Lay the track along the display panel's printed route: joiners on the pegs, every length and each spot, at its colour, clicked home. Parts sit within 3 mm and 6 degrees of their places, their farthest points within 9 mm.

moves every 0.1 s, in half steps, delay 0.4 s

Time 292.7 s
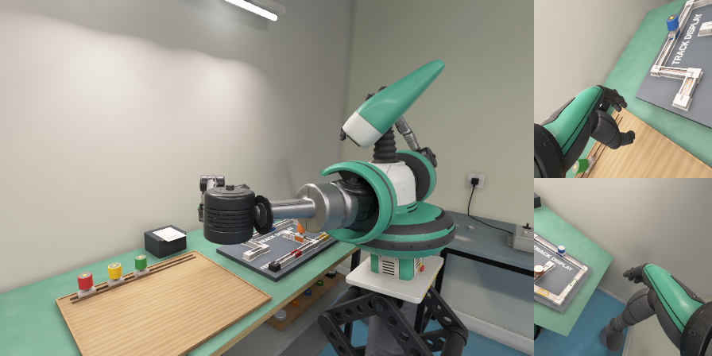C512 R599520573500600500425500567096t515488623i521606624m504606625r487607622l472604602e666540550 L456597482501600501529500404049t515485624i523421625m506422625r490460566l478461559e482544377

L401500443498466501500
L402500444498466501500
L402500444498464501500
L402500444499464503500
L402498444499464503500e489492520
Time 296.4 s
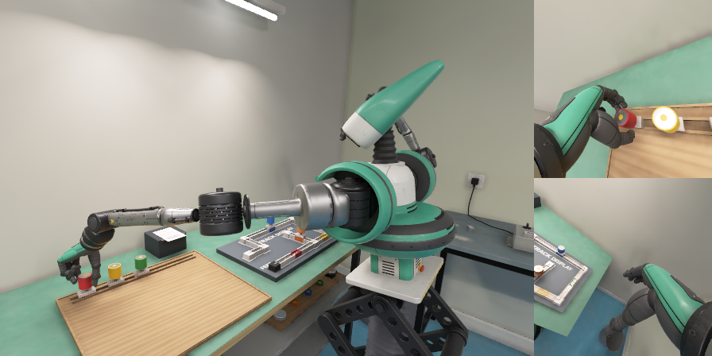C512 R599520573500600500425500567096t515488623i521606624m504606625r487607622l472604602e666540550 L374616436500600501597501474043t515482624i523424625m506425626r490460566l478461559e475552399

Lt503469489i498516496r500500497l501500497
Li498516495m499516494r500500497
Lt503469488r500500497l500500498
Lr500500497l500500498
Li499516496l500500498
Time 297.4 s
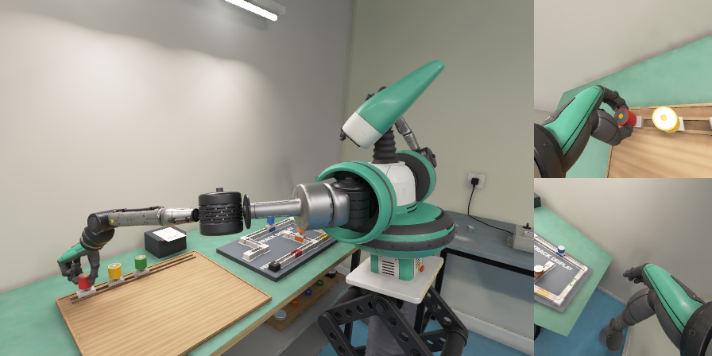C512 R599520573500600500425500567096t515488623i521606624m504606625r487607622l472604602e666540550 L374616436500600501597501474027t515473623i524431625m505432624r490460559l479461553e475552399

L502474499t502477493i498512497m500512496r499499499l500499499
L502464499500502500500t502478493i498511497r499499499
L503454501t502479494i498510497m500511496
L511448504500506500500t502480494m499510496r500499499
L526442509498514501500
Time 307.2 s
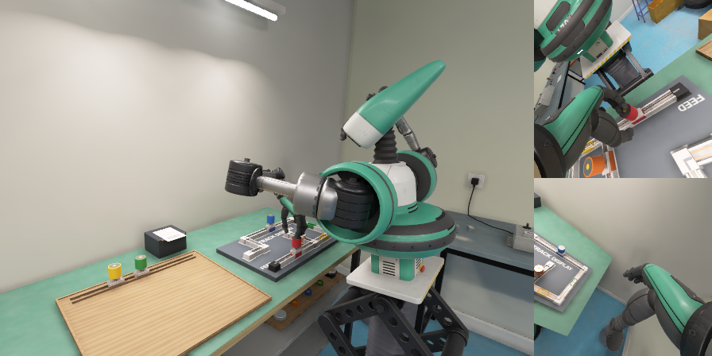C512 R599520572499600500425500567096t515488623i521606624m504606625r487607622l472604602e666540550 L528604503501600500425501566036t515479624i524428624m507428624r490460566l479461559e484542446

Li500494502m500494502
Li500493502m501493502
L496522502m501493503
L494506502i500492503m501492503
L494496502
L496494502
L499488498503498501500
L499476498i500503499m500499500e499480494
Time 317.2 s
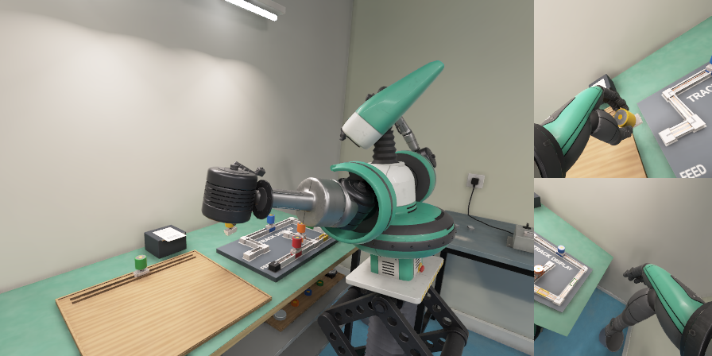C512 R599520573500600500425500567096t515488623i521606624m504606625r487607622l472604602e666540551 L473588490510598514573502431028t515474624i524432625m506431625r490457556l478458551e482535381

L602498549507498495500e494476592
L602500549507500495500e501474598
L602500549507500495500
L605500550505500496500
L602502549505498496500e522486610
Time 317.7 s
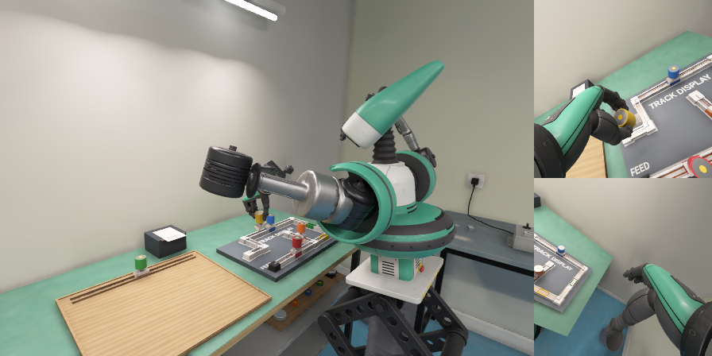C512 R599520573500600500425500567096t515488623i521606624m504606625r487607622l472604602e666540551 L500588503514597518573502432028t515474624i523432625m506431625r490457556l478458551e478527399

L602508549505498496500e531490613
L602516549507500495500e540498611
L604524549507500497500
L599532548507500497500
L596542546505500496500e557528602
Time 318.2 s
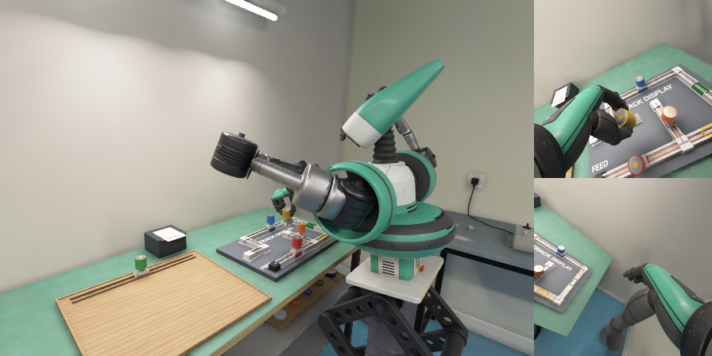C512 R599520573500600500425500567096t515488623i521606624m504606625r487607622l472604602e666540550 L526588516518596523574502432028t515474624i523432625m506431625r490457556l478458551e481522425

L585544540505500496500e558524588
L571542533e552528569
L551536522504500498500e539528549
L531528515e522528530
L516522506e507534517
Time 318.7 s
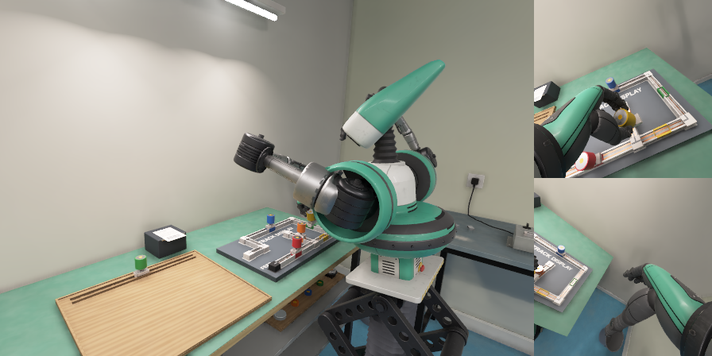C512 R599520573500600500425500567096t515488623i521606624m504606625r487607622l472604602e667540550 L552596528521594527574502433028t515474624i523432625m506431625r490457556l478458551e493525453

L507516501e500536509
L502508499e497526503
L500504500
Lt501478493
hold
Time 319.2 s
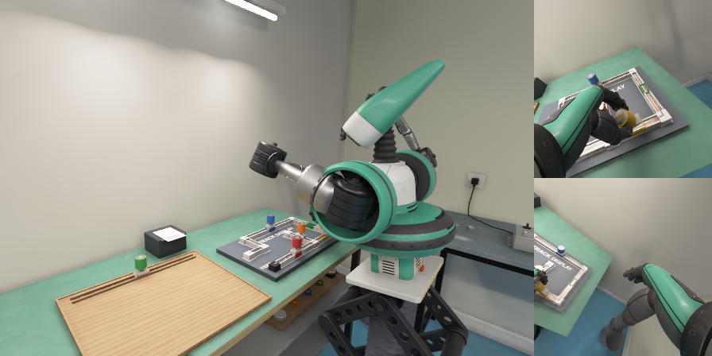C512 R599520573500600500425500567096t515488623i521606624m504606625r487607622l472604602e666540550 L564604534522593529574503433028t515474624i523432625m506431625r490457556l478458551e501532465

hold
hold
L497506499503506501500
L496512500503510503500
L497516497503508503500
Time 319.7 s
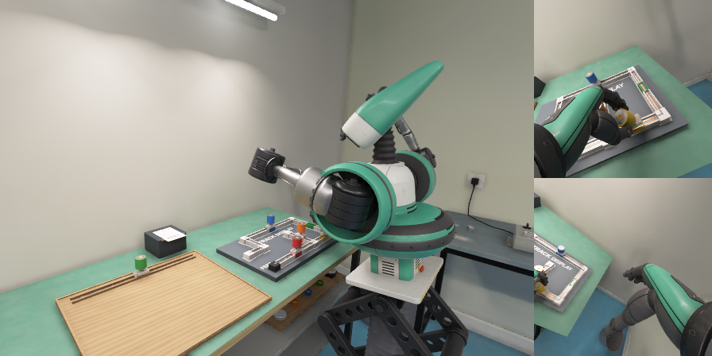C512 R599520573500600500425500567096t515488623i521606624m504606625r487607622l472604602e666540551 L564606534523593529574503433028t514474624i523432625m506431625r490457556l478458551e500536465

L497512497
L496508495499500503500
L495508493495500504500t502477493i499511497
L497508497492500506500t502476492m500512496
L497510499490500507500t502475492i498512497e508510508
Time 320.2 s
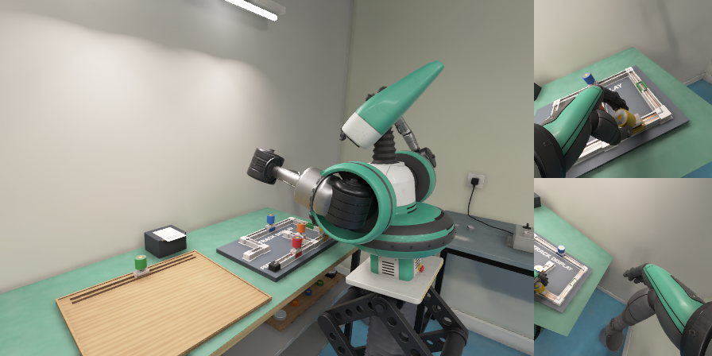C512 R599520573500600500425500567096t515488623i521606624m504606625r487607622l472604602e666540551 L564608534523593530571506430027t514474624i523432625m506431625r490457556l478458551e500536465

L501510502490500507500e506518508
L503512501492500506500m500512496e503524507
L501514502
hold
L497514499496500502500
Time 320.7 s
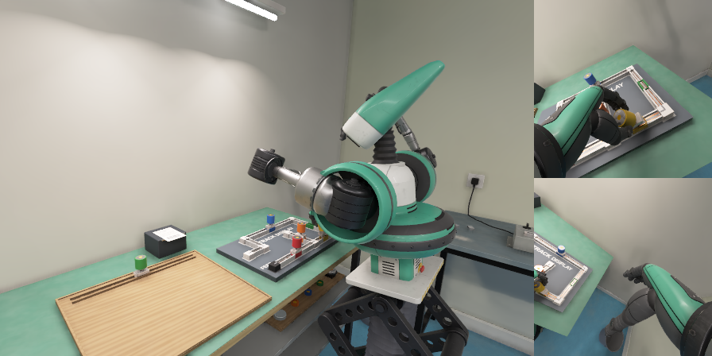C512 R599520572500600500425500567096t515488623i521606624m504606625r487607622l472604602e666540551 L563608533519595526570506429027t515474624i523433625m506432625r490457556l478458551e500536465

hold
hold
L499504498e495510498
L499496498500500500500e495516498
L500492500e495518498
L500490500e491516495
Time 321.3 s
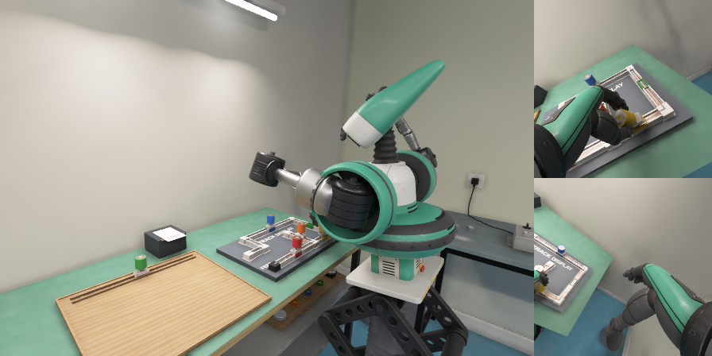C512 R599520572500600500425500567096t515488623i521606624m504606625r487607622l472604602e666540550 L564608533517596524570506429027t515474624i523432625m506432625r490457556l478458551e501539466

L500486500t502477493i499511497m500512496
L500488500
L502490499
L500492500t502478493m500511496
L501494502501500502500t502479494i498510497
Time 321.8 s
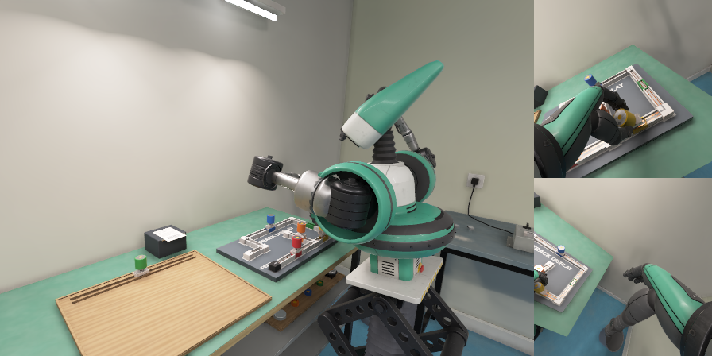C512 R599520573500600500425500567096t515488623i521606624m504606625r487607622l472604602e666540551 L564607533517596524570506429027t514474624i523432625m506431625r490457556l478458551e499542465

L501496502501502502500
L503496501501502502500
L502496499501502502500
hold
L500500500
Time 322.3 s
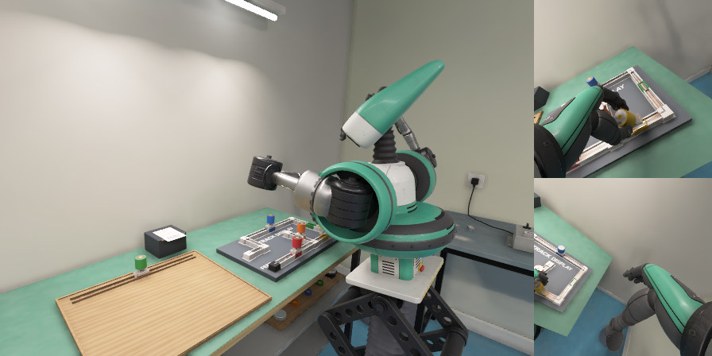C512 R599520573500600500425500567096t515488623i521606624m504606625r487607622l472604602e666540550 L564605534516596524570506429028t514474624i524432625m506431625r490457556l478458551e499541465

hold
hold
hold
L500506500499494492500
L498512501497490484500
L496516502498490486500
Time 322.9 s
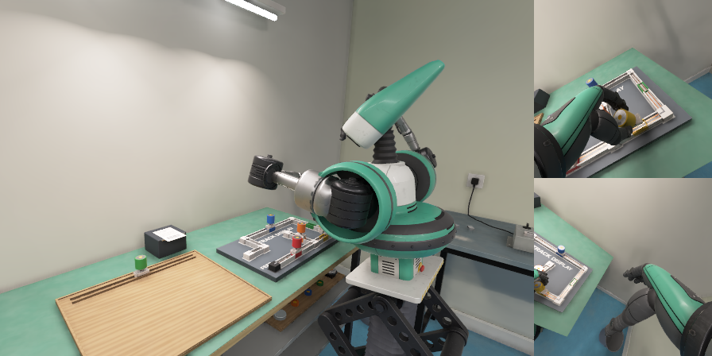C512 R599520573500600500425500567096t515488623i521606624m504606625r487607622l472604602e666540550 L564604534516596525569507428028t514474624i523432625m506431625r490457556l478458551e500541465

L498514501
L500514500
L501514497
L498510494498500501500
L493504494497500503500t503478493
L496500495493500505500
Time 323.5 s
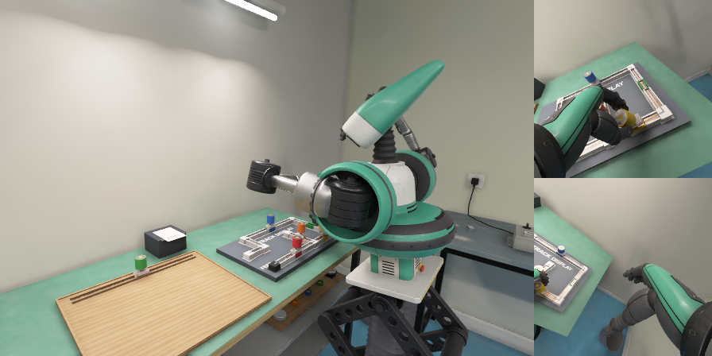C512 R599520573500600500425500567096t515488623i521606624m504606625r487607622l472604602e666540550 L564607534522594525573501432028t514474624i523432625m506431625r490457556l478458551e498545465

L499500498491500508500e511504510
L503502503491502508500t501476493i499512497m500511496e511514510
L503504503492500508500t501475492m500512495
Li498513496
Lt501476492
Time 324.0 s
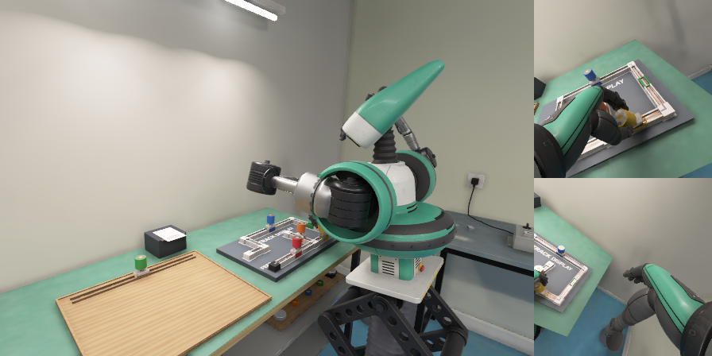C512 R599520573500600500425500567096t515488623i521606624m504606625r487607622l472604602e666540550 L563609533520595523573501432028t515474624i523432625m506431625r490457556l478458551e499545465

Li498512497m499512496
hold
hold
Le497516497
L500500500t500482495i499509498m500509497
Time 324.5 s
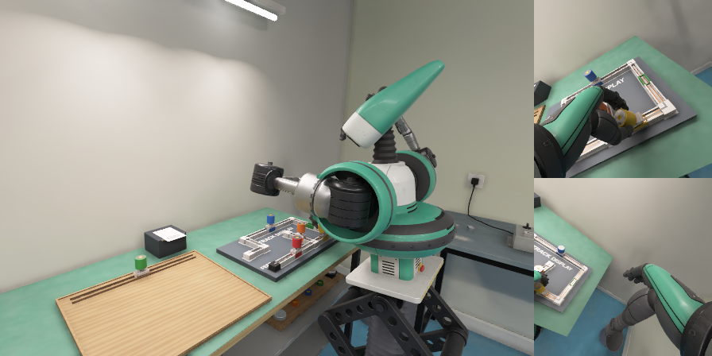C512 R599520573500600500425500567096t515488623i521606624m504606625r487607622l472604602e666540550 L564609534516597518573501432027t516474624i523432625m506431625r490457556l478458551e501547467

Lt500494499i500503499m500503499e497518497
Lt500501500i500499500m500499500
Lt500501500i500499500m500499500
Lt500501500i499498500m500498500
Lt500502500i500498500m500498500
Lt500503500i500497500m500497500
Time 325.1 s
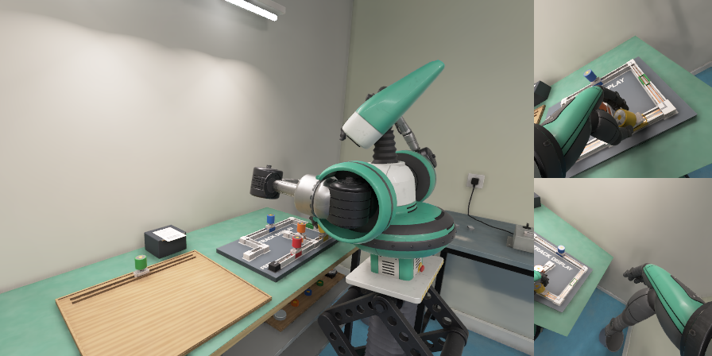C512 R599520573500600500425500567096t515488623i521606624m504606625r487607622l472604602e666540550 L564609534516597518573501432029t516475624i524431625m506431626r490457556l478458551e501549467

hold
Lt500502500i500499500r500501502l500501501
Lr500502506l500502505
Lt499501500r500501504l500501504
L499496498r500502506l501501506
L498490496r500501505e496512495
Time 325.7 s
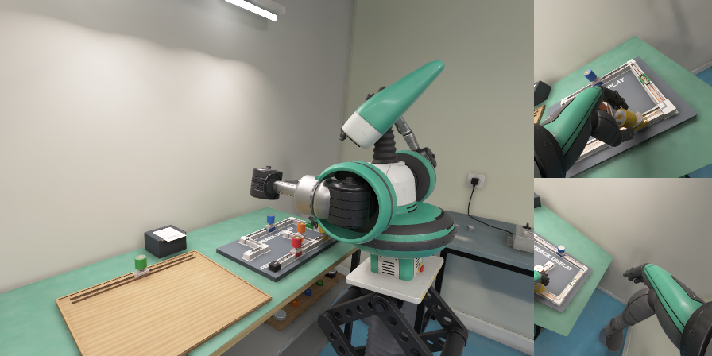C512 R599520573500600500425500567096t515488623i521606624m504606625r487607622l472604602e666540550 L564610534516597518573501432037t516479624i524427625m506427626r490457556l478458551e501550466

L496480495l501501504e492522491
L495474493i500499500r500500502l500500502
L494472492499498498500r500500501l500500501
L493472490
L499476487503498497500
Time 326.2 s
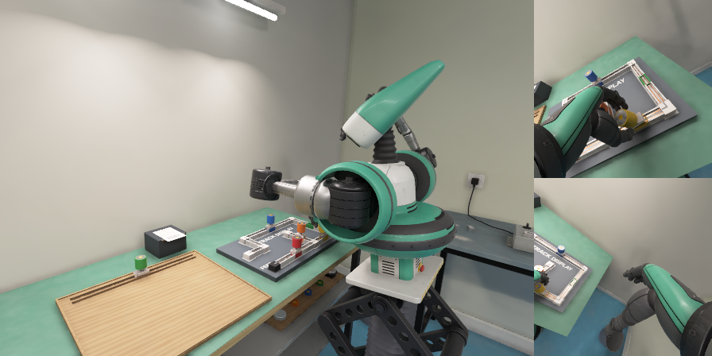C512 R599520573500600500425500567096t515488623i521606624m504606625r487607622l472604602e666540550 L563608533516597518573501432038t515480624i524427625m506426626r490460564l479461558e500551466

L504484485505498496500
L515494478509498490500
L520500476511500486500
L519508479512500488500
L514510487508500492500
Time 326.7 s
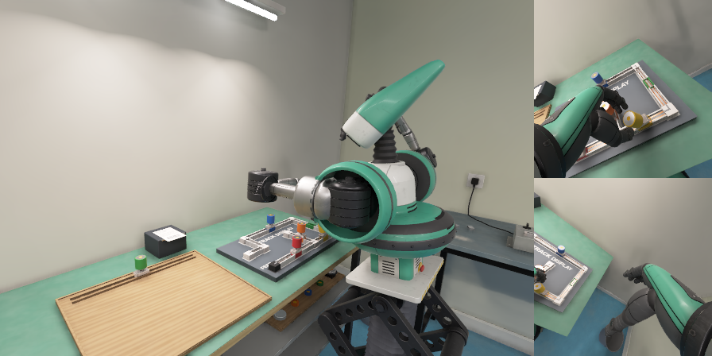C512 R599520573500600500425500567096t515488623i521606624m504606625r487607622l472604602e666540550 L562602531517597519574500433039t515480624i524426625m506426626r490459566l479461559e498551464

L507508497
L503504503498500501500
L506504508492500508500
L511504515485500515500
L518504521476500521500e551478548
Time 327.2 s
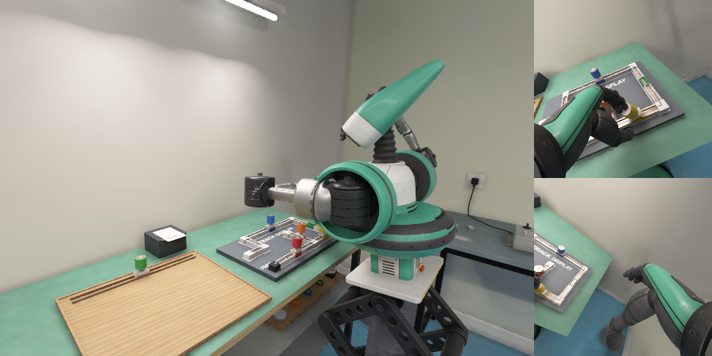C512 R599520573500600500425500567096t515488623i521606624m504606625r487607622l472604602e666540550 L566602527525593526574499433039t515480624i524426625m506426626r490459566l479461559e496555461

L521502524472500525500m501499500e564474553
L521504524472500525500e565478548
L518506521476500521500
L512514512484500513500i500500501m500498501
L507518506492500506500
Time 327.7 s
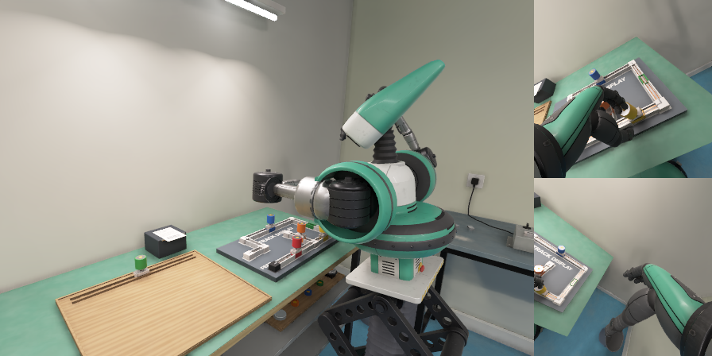C512 R599520572500600500425500567096t515488623i521606624m504606625r487607622l472604602e666540550 L568603529514598515575500433038t515480624i524426625m506428625r490459566l479461559e502553467

L503524501i500500501
L501530502m500497501e502526499
L499532503495502498500e498536496
L497530503m501496502e498534496
L499530503i501498501m501495502
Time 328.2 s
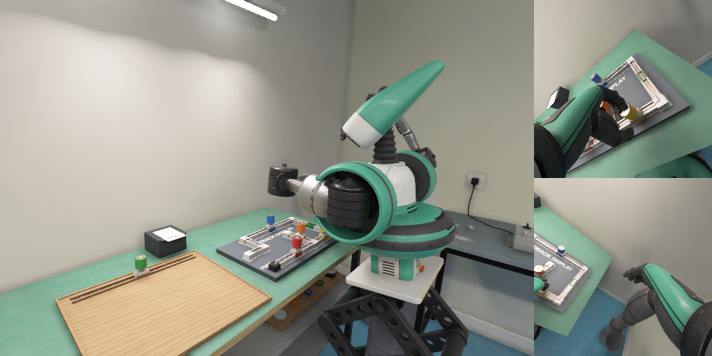C512 R599520572500600500425500567096t515488623i521606624m504606625r487607622l472604602e666540551 L571604532501600502575501434037t515480624i523427625m506428625r490459566l479461559e514549475

hold
Li501496502m501493503
Li501495502
Lm501492503
L501522502495500498500i501494502m501491503
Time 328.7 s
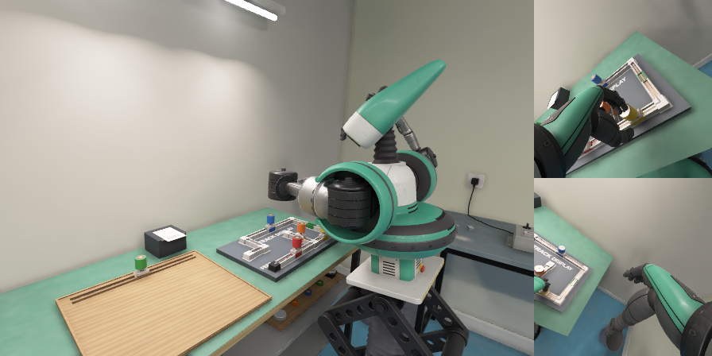C512 R599520572500600500425500567096t515488623i521606624m504606625r487607622l472604602e666540550 L571604533500600504575503434036t515480624i523429625m506429624r490459566l479461559e514553475

L501508502497500499500i502494502
L502498504499500498500m501491503
L500494504i502495501
L499490503i500499500
L500488500i499503499
L501488497m499505498
Li499503499m499506498
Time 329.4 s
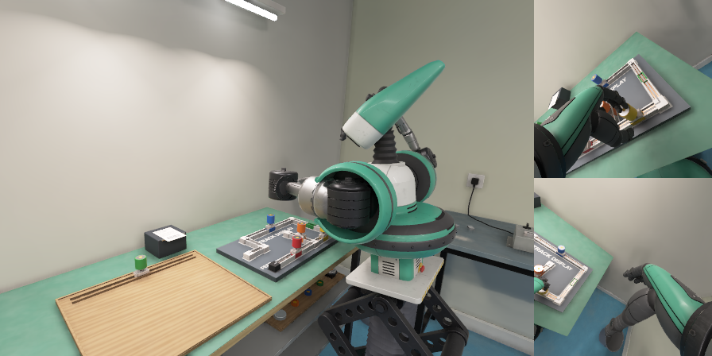C512 R599520573500600500425500567096t515488623i521606624m504606625r487607622l472604602e666540550 L571604533499600504575503434042t515480624i525424627m507423627r490459566l479461559e514553475

L500498500
Lm500502499
hold
L497500499t500503500i500497500m500497500
L492496497t500505500i500495500m500495500
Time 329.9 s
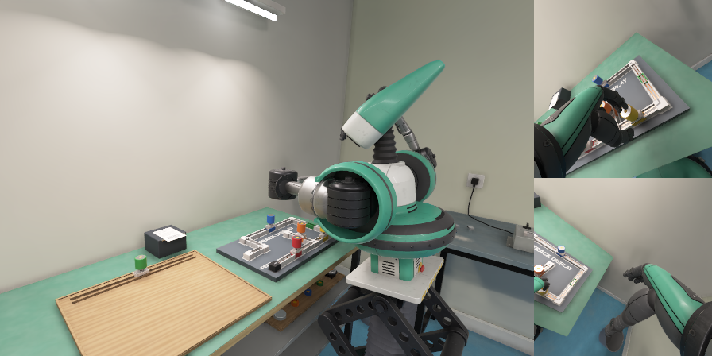C512 R599520573500600500425500567096t515488623i521606624m504606625r487607622l472604602e666540550 L571601533500600503575502434040t515480624i524426626m506425626r490459566l479461559e514552475

L483494492
L468494486
L449496478500502500500
L428498470
L412500464e425490443
L401500458498500501500
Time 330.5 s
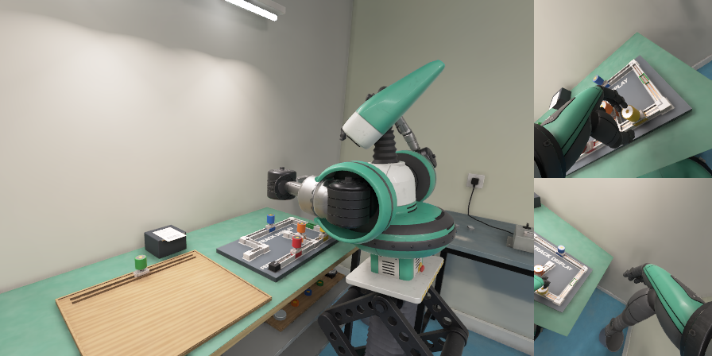C512 R599520573500600500425500567096t515488623i521606624m504606625r487607622l472604602e666540550 L570601533500600503575502434047t515484624i524422625m506422625r490459566l479461559e513552475

L396500456
L396500456498502501500
L396500456
L393498455e439488395
L393498455e449486391
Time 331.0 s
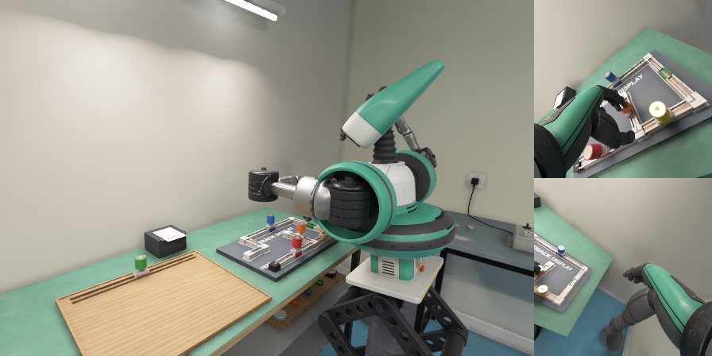C512 R599520573500600500425500567096t515488623i521606624m504606625r487607622l472604602e666540550 L551601525500600504574502433048t515485624i524422625m506421625r490459566l479461559e496551463

L394500457497500499500e455490386
L396500456e466496386
L393500455498502501500e476496384
L394498457e486496388
L395500454e496498391
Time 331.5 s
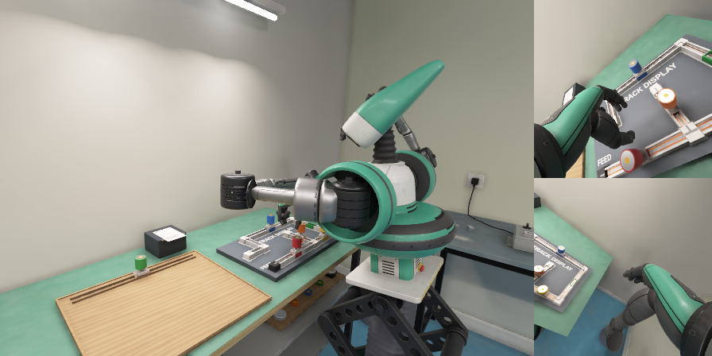C512 R599520573499600500425500567096t515488623i521606624m504606625r487607622l472604602e666540550 L524600514500600503574503432048t515485624i524422625m506421625r490459566l479461559e480549437

L396498456500500500500e503498396
L395500454e510498406
L394502457
L394500457499502498500
L394500457
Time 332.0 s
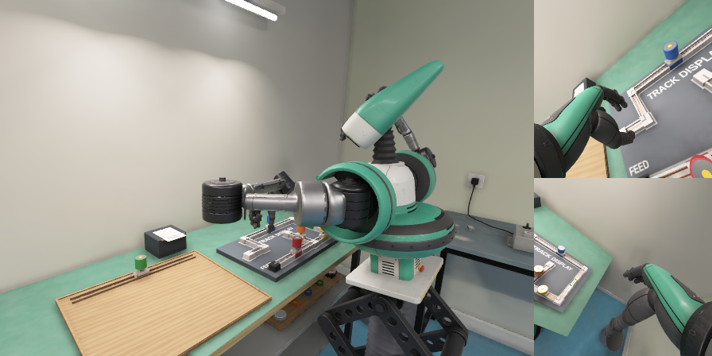C512 R599520573500600500425500567096t515488623i521606624m504606625r487607622l472604602e666540550 L497600503500600502573502432048t515485624i524422625m506421625r490459566l479461559e474548409

L395500454
L396498456
L394498457
L394500457498500501500
L395500454498502501500e508494483
